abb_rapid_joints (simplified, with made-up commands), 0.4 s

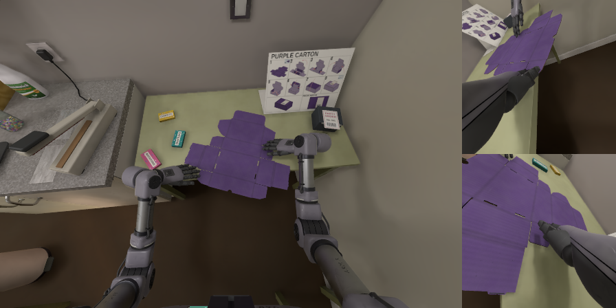R joints 21 7 90 31 -94 -49, 523 -258 787, -11 -12 -99, 57 81 -16, 29, tips 56 104 74, 30 143 97, 5 153 103, -20 145 97, -44 120 89. L joints -2 13 118 39 -96 -46, 388 246 782, -8 9 -99, -50 86 12, 29, tips 56 -104 74, 30 -143 97, 5 -153 102, -20 -145 98, -44 -120 88. Torso joints 421. Base. Head 0 66. Camera 220 0 1511, 41 0 -91, 0 -100 0
T_ROB_R: MoveAbsJ [20.6,7.4,90.5,30.5,-94.4,-49.0], v10, fine, tool0;
T_ROB_R: g_MoveTo 29.2;
T_ROB_R: Set_thumb [55.5,103.8,74.5];
T_ROB_R: Set_index [30.3,143.3,96.9];
T_ROB_R: Set_middle [5.0,152.7,102.8];
T_ROB_R: Set_ring [-20.1,144.8,97.4];
T_ROB_R: Set_little [-43.7,119.7,88.5];
T_ROB_L: MoveAbsJ [-2.4,12.6,118.2,38.9,-96.4,-45.9], v10, fine, tool0;
T_ROB_L: g_MoveTo 29.4;
T_ROB_L: Set_thumb [55.6,-103.8,74.5];
T_ROB_L: Set_index [30.3,-143.3,97.0];
T_ROB_L: Set_middle [5.0,-153.1,102.4];
T_ROB_L: Set_ring [-20.1,-144.7,97.6];
T_ROB_L: Set_little [-43.7,-119.8,88.4];
Set_torso [421.3];
Set_base [0.0,0.0,0.0];
Set_head [0.0,65.9];

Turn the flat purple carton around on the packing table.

T_ROB_R: MoveAbsJ [27.2,2.4,80.6,24.3,-91.8,-49.9], v150, fine, tool0;
T_ROB_R: g_MoveTo 28.8;
T_ROB_R: Set_thumb [55.3,103.9,74.5];
T_ROB_R: Set_index [30.1,142.7,97.0];
T_ROB_R: Set_middle [5.0,151.9,103.9];
T_ROB_R: Set_ring [-20.1,144.2,97.8];
T_ROB_R: Set_little [-44.0,122.0,85.0];
T_ROB_L: MoveAbsJ [-6.8,8.8,123.4,36.9,-100.5,-51.0], v150, fine, tool0;
T_ROB_L: g_MoveTo 28.4;
T_ROB_L: Set_thumb [55.4,-103.8,74.4];
T_ROB_L: Set_index [30.1,-142.7,97.0];
T_ROB_L: Set_middle [5.0,-151.8,103.8];
T_ROB_L: Set_ring [-20.2,-144.0,98.0];
T_ROB_L: Set_little [-44.0,-122.0,85.0];
